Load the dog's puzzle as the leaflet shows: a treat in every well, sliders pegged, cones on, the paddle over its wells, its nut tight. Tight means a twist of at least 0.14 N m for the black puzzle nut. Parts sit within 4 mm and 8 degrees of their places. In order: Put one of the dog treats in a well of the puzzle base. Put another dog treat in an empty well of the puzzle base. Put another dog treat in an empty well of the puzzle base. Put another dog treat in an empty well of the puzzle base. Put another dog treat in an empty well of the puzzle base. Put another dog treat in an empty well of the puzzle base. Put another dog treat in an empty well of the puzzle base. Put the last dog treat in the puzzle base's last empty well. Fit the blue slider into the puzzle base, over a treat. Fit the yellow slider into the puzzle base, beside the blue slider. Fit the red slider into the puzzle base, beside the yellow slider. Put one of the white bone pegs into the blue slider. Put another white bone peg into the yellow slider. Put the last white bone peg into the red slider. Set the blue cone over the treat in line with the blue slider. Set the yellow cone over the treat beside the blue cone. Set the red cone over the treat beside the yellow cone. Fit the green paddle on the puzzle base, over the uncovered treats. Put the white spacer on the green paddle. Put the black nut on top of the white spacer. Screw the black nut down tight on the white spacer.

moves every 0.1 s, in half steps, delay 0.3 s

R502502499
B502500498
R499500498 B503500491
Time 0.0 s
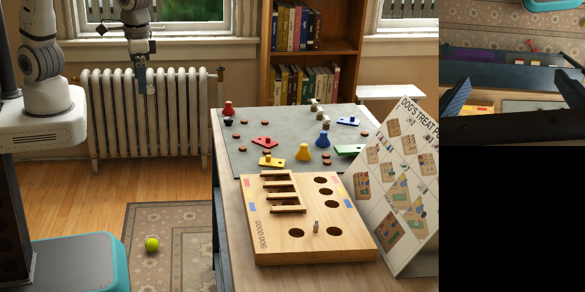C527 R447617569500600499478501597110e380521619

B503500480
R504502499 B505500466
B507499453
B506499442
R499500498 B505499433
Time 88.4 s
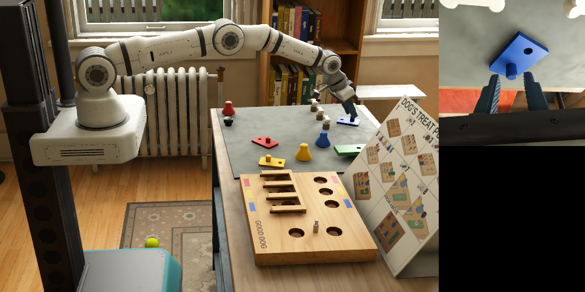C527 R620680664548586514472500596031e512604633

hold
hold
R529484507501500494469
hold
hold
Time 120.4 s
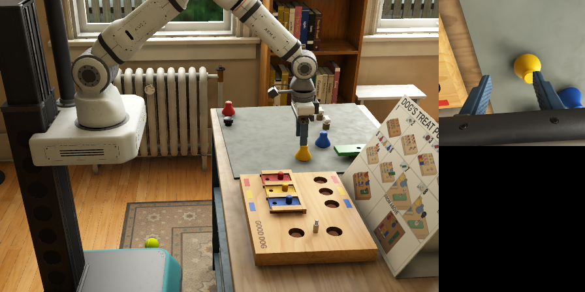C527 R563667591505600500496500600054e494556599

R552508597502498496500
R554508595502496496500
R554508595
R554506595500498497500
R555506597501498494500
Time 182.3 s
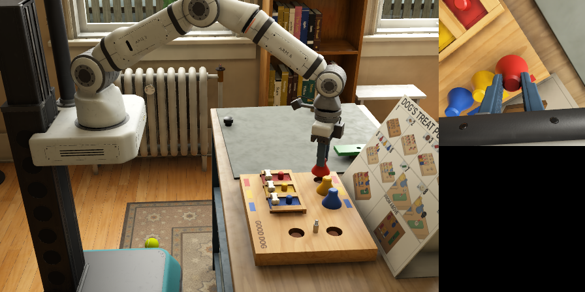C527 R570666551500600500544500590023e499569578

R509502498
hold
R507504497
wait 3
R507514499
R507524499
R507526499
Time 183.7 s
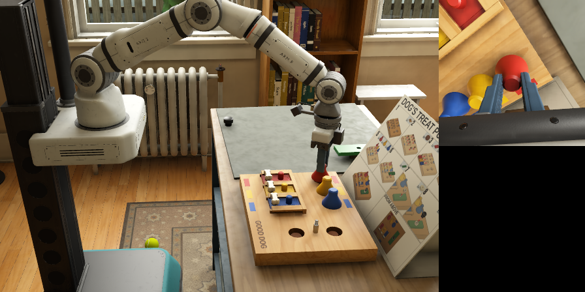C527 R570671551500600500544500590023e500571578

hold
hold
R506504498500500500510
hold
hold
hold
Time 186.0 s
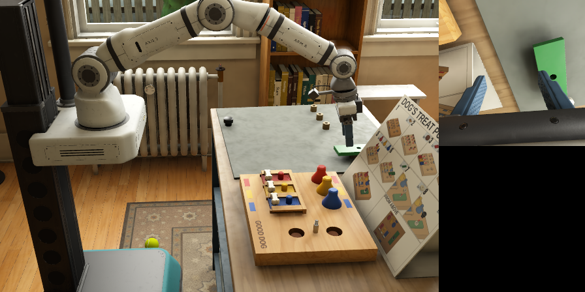C527 R595664583518598498510500600068e507577596

R530536525501492494500
R516524507
hold
hold
hold
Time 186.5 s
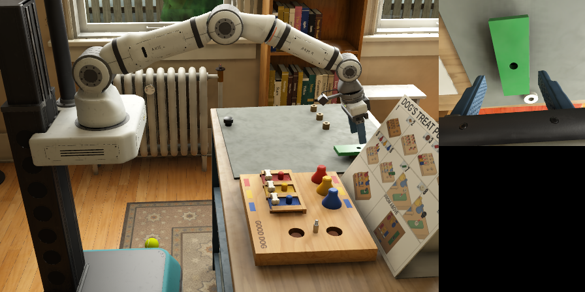C527 R608671600527596502490501600068e511588603

hold
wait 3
R514524502
R517544502
R518552503
R518544501
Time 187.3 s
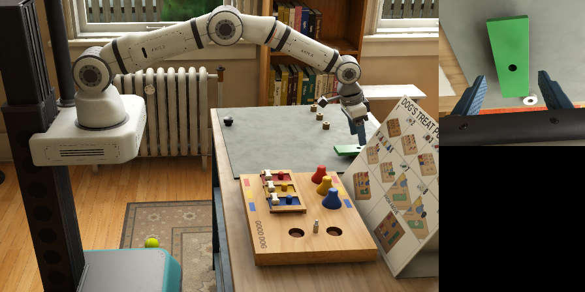C527 R608672601528596502490500600068e512588603

R516528500
hold
hold
hold
hold
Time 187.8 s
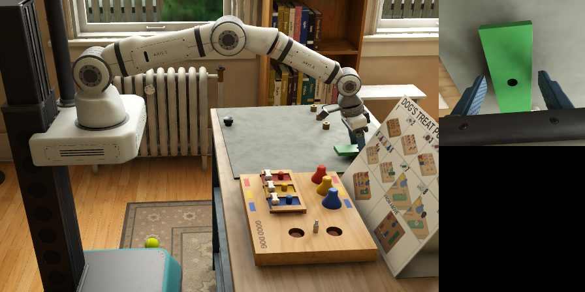C527 R610681601528596502490500600068e514596603

R510504500500498500460
R510504500500498500460
R513504500500500500460
R513504500501500502460
R511504501501500502460
R510504500500500500490
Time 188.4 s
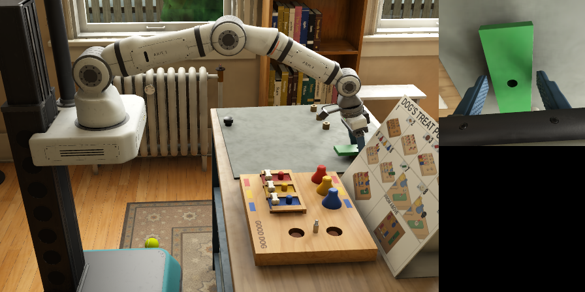C527 R610682601528596503489500599059e514595603

R510504500500500500490
R513504500500500500490
R513504500
hold
hold
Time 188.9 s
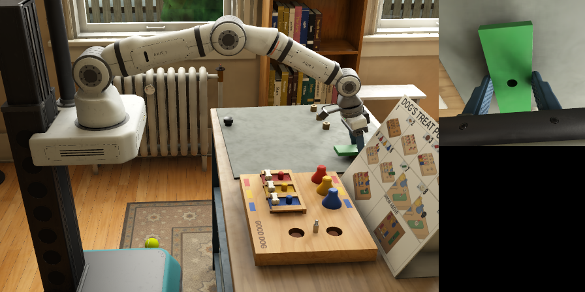C527 R610682601528596503490500599049e514595603

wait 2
R507482497
R497458493
R470442478
R441444462500502503500
R425450452
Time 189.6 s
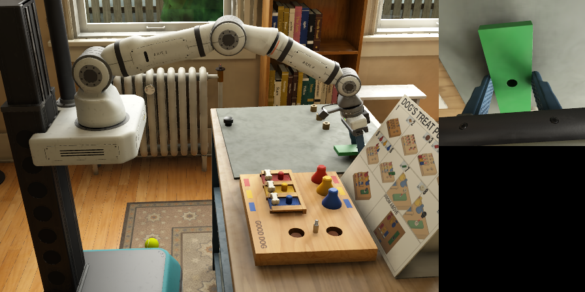C527 R610681601528596503490500599049e513594603

R420458449
R419466442
R423468436
R431472427501502502500
R439478418
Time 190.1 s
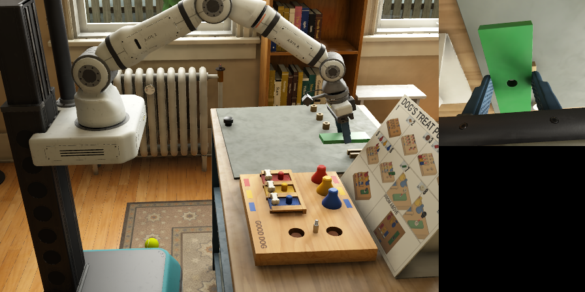C527 R595667593528596502490500600049e503569598

R447486409
R455490403
R462494399498502501500
R468498397
R473502393500502500500
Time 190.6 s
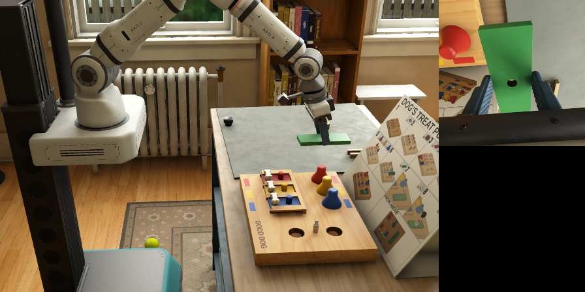C527 R575660574528596503491500600049e490554588

R479504391
R482506391
R485506392
R483508390500502500500
R483510390
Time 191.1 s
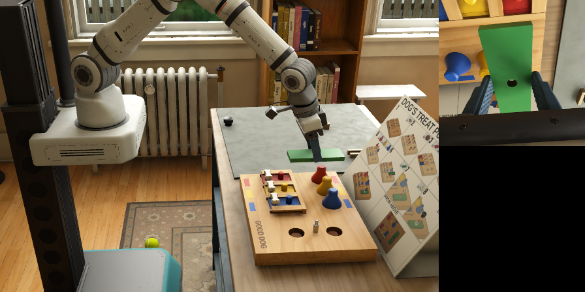C527 R564658547528596502493500600049e485553575

R484516394
R486524403
R490534431
R497536461
R503524485
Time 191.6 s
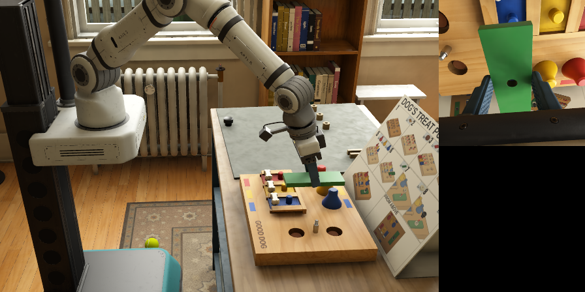C527 R557660516528596502493500600049e483560560

hold
R503502497500502500500
hold
hold
hold
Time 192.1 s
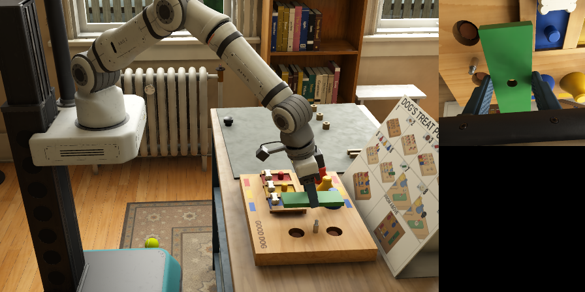C527 R555666506528596502493500600049e483565554

hold
R506502498
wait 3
R505502478
R507502458
R508504440500498500500
R510506436
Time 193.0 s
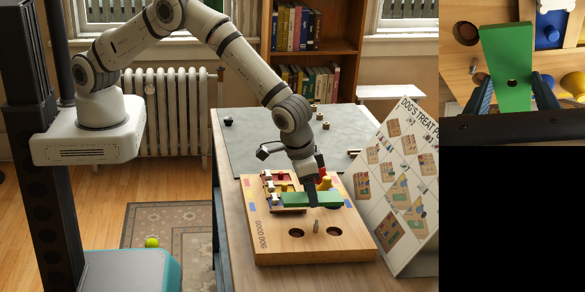C527 R555666506528596502494500600049e483565554

R509514447
R508524465
R506528485
R505528493
R505524496
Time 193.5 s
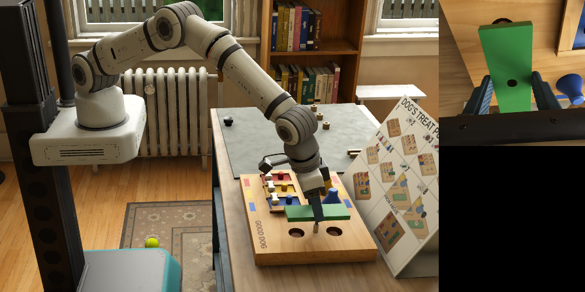C527 R556668492527596502493500600049e484574547

R505520496
R505514496
hold
hold
hold
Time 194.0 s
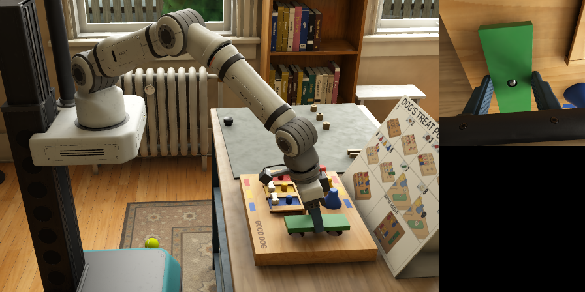C527 R556674491528596502494500600049e485578545

R506514498
R504526499
R506528498
R505518496
R505510496
hold
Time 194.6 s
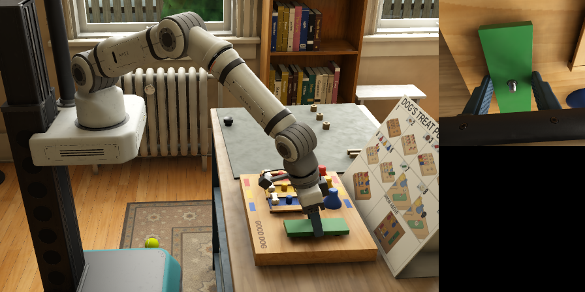C527 R556677491528596502494500600049e485579545

hold
R506504498501500502510
hold
hold
R503504497500500500500
R505504496
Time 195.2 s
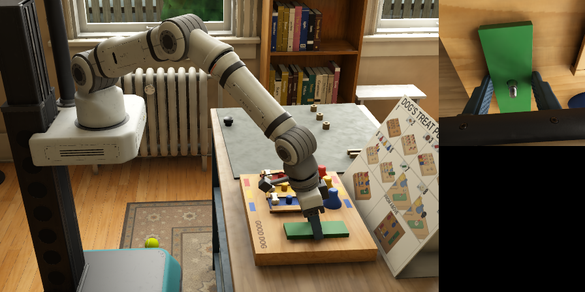C527 R556678491527596502494500600049e486581545

hold
hold
hold
hold
R506478501500500500489
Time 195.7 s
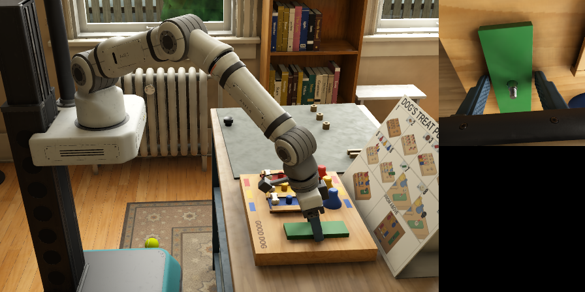C527 R556678491528596502494500600059e486581545

R506454508
R514442540500500497500
R523450574502500493500
R531464596501500492500
R530476604501500492500
R531482609501500492500
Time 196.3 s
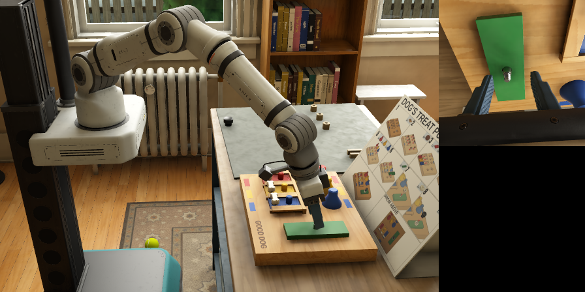C527 R557670495529596501494500600048e485574548

R532480610502500490500
R534480609502500490500
R534482606502502490500
R540486607501502492500
R546488604500500490500
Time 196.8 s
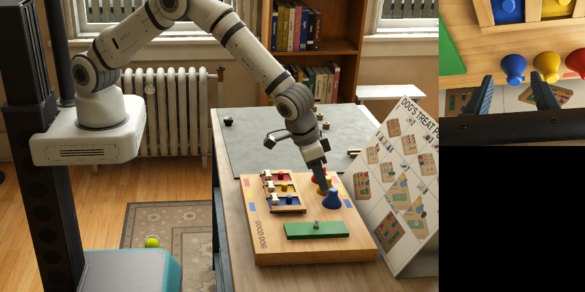C527 R564662523537593502494500600048e485559563

R553490604501500489500
R557494603502500490500
R565496599502500490500
R571500597501500489500
R577504595501500489500
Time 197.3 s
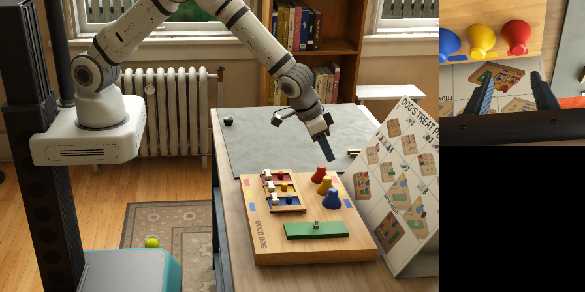C527 R575658551546589501496501600048e487553578

R581506591502500490500
R586508587502500490500
R589512585501500489500
R592514582501500489500
R595516580500502490500
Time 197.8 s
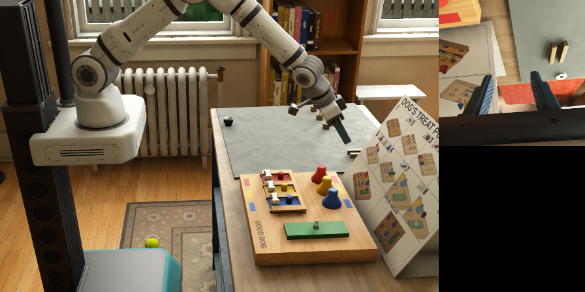C527 R592658576554584502496500600048e494558590

R596518577500502490500
R594520578501500489500
R593526577501500489500
R589534569500500490500
R569542550501500492500
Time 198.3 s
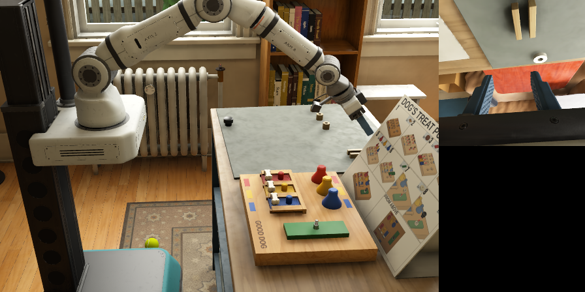C527 R615662597561579501498501600048e505573601

R543542527
R523526510
hold
R512506498
hold
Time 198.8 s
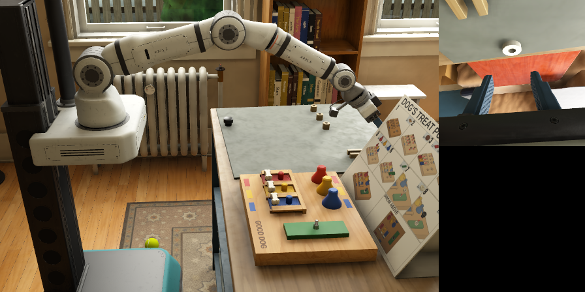C527 R631670611567574501498500600048e513594609

hold
hold
hold
R510506502
hold
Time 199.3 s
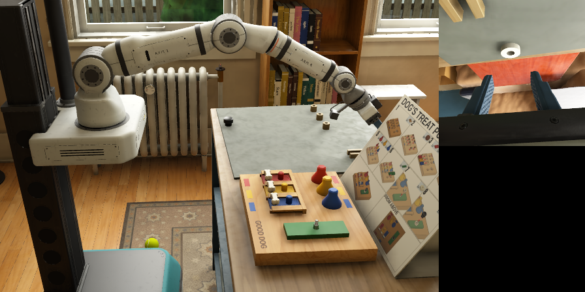C527 R632671611567574501498500600048e514595609

hold
hold
R522520498
R533534499
R546542499500500497500
R557534500501500494500
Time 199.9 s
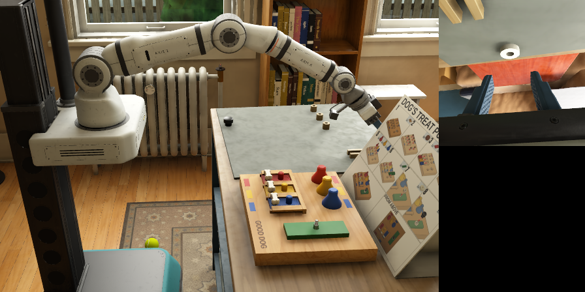C527 R632671612567574501498500600048e514595609

R561518499501500492500
R562498501500500490500
R557474503
hold
R548458502501500489500
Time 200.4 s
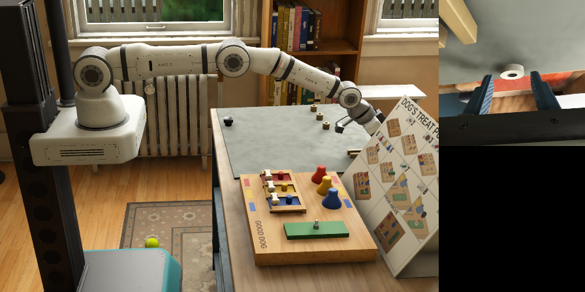C527 R637683611567574502498500600048e516613609

hold
hold
hold
hold
R545460502500500490460
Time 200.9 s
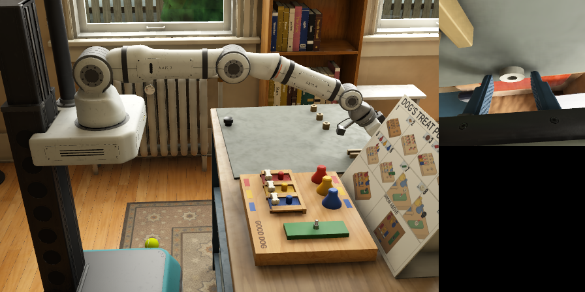C527 R639684611567574501498500600048e516618609

R545460502500500490460
R545460502500500490460
hold
hold
R545462502501500492460
R544462500501500492464
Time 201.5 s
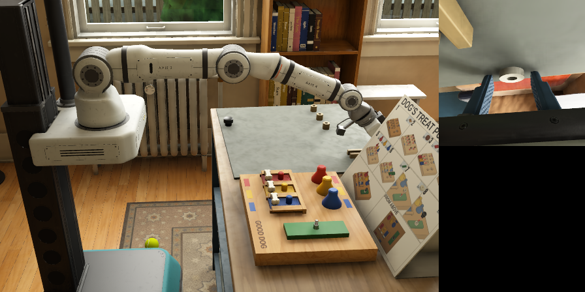C527 R639684611568574501498500600048e516618609

hold
hold
R545462502
hold
hold
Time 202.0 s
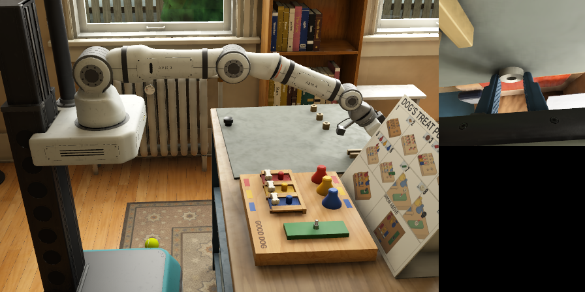C527 R639684611567574501498500600029e516618609

hold
hold
R548462502
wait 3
R541442500
R533422496499500493500
R511404486500500497500
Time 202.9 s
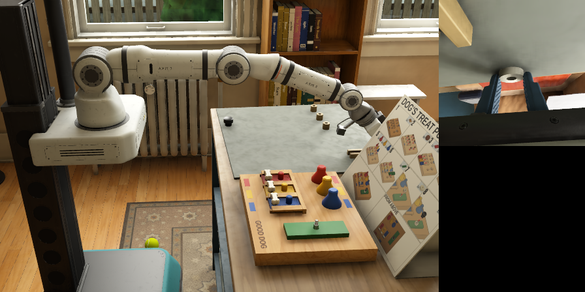C527 R639684612567574501498500600029e516619609

R484408474501500502500
R463416458
R443436446500498503500
R433458433
R432466429501498502500
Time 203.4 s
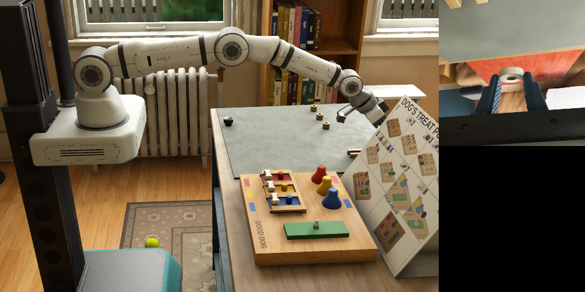C527 R636669608568574501498500600029e515601607

R431472427501498502500
R430472426
R430472426
R430472426500498500500
R428472424
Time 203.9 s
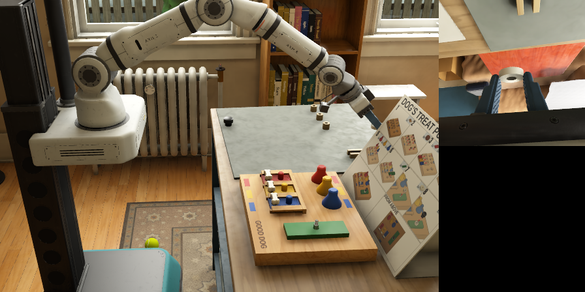C527 R617656591568573503497500600029e504571598

R430472423
R432474422
R433476418
R435478413500498503500
R437480409
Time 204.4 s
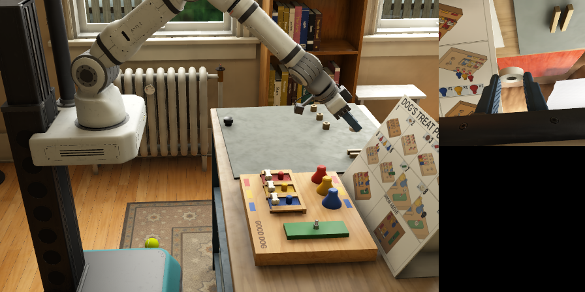C527 R595648571568573503496500600029e490553588

R440484407
R445488403
R450492399
R457496396
R466500391500498503500
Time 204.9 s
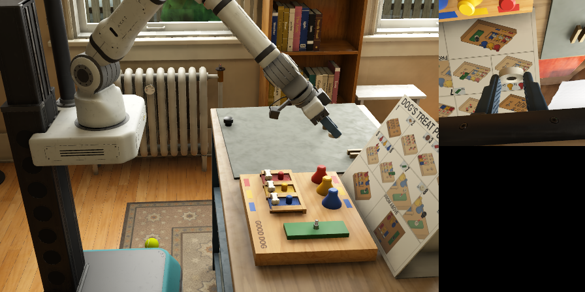C527 R577643551567574503495500600029e478545577

R474508388
R481516387
R485524389500500500500
R487540395
R488558402
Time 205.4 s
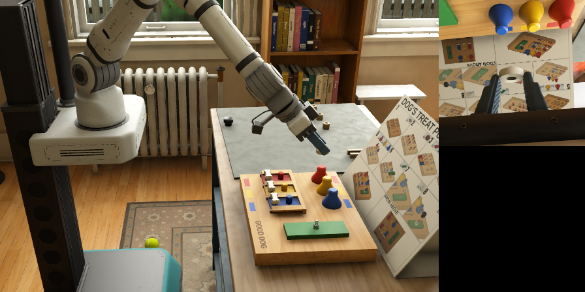C527 R563642521567575504494500600029e472547564

R491580422
R496592444
R500582469
R502560486
R502532496
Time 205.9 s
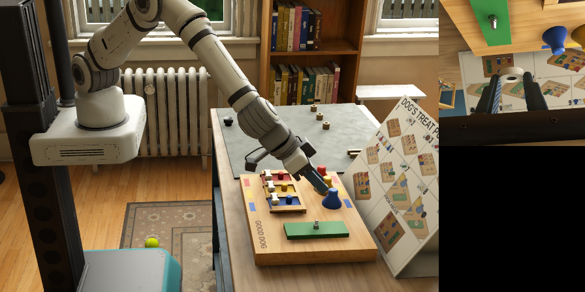C527 R558654495567575504493500600029e473560548

R503514497500500500500
hold
hold
hold
hold
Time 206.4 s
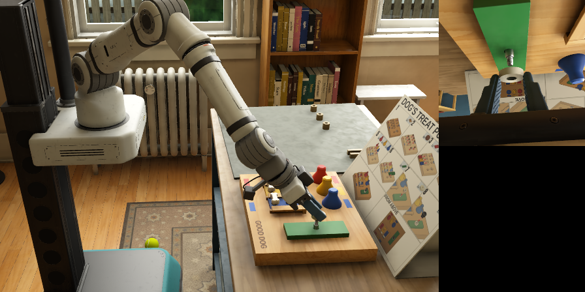C527 R558667492567574504494500600029e476569543

R502500496
R503500495
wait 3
R502514496
R500526497
R502532496
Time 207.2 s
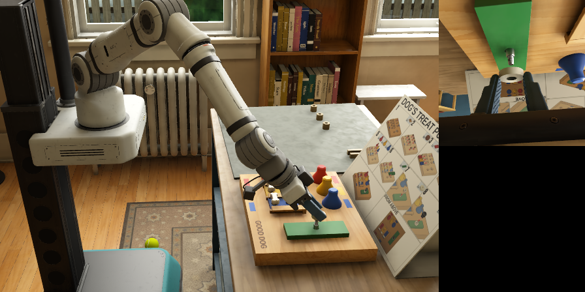C527 R558666491567574504494500600029e476569543

R503530497
R503526497
R503524497
R505522496
hold
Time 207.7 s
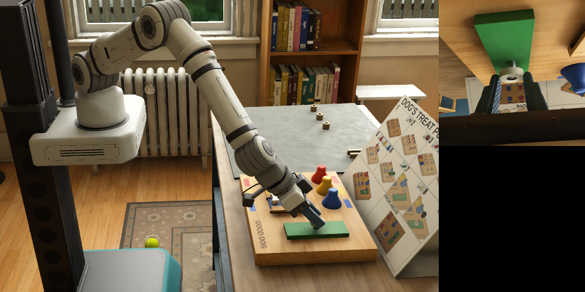C527 R557672491567574504494500600029e477572541

hold
R505506496500500500513
hold
hold
hold
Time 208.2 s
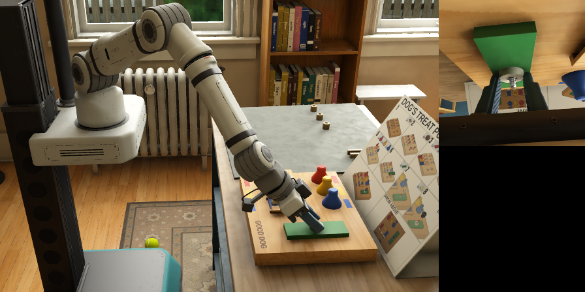C527 R557674491567574504494500600029e477573540

hold
hold
R503478500500498503509
R500456510
R490454544499496506500
R480472580499494511500
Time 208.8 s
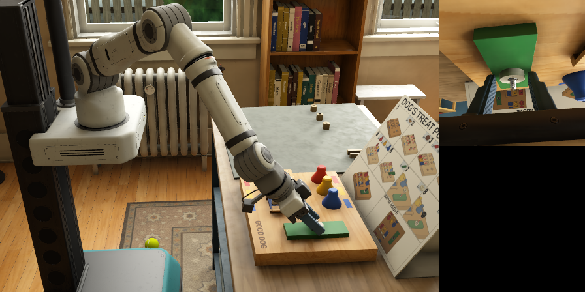C527 R557675491567574504494500600042e477574540

R474488601498492514500
R471498608500492516500
R470504609500492516500
R470504609498492514500
R470504609498492514500
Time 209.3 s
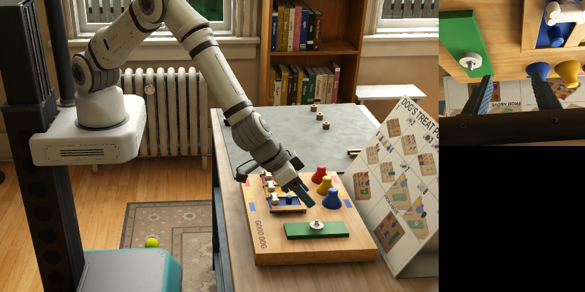C527 R552666509561579506489501599051e475560550

R469504608500492516500
R470504609498492517500
R471502608497492515500
R471502608497492515500
R470502606498490514500
